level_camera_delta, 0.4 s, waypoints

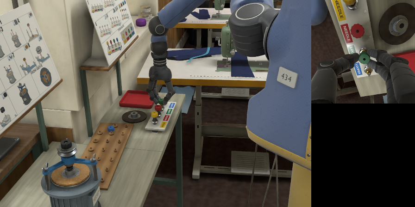R -6 857 1790, 0 100 0, -87 1 50, 17, tips 0 -20 176, 15 19 177, -15 20 178. Base. Camera 936, -2 44 90, 100 4 0

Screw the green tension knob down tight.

R500500501501486500501t500498500i500502500m500502500 B500500500
